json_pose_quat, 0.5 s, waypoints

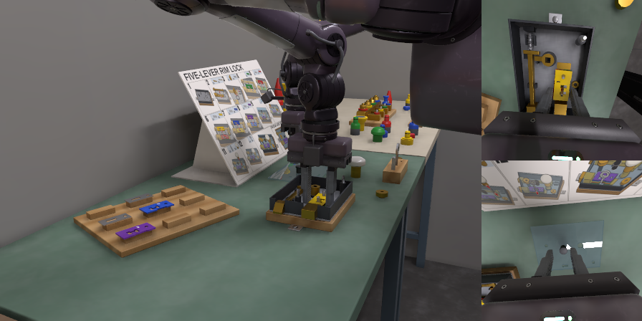R 539 -96 897, 0 0 -100, 38 -92 0, 34. L 322 77 892, 0 -1 -100, -93 -37 0, 35. Base. Camera -214 708 1208, 74 -61 -28, -64 -77 -2
{"right": {"position": [0.539, -0.096, 0.897], "rotation": [0.001, 0.981, 0.196, 0.000], "gripper": 0.034}, "left": {"position": [0.322, 0.077, 0.892], "rotation": [0.001, 0.828, -0.560, 0.003], "gripper": 0.035}, "base": [0.000, 0.000, 0.000]}

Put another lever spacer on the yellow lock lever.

{"left": {"position": [0.328, 0.082, 0.920], "rotation": [0.002, 0.827, -0.562, 0.001]}}
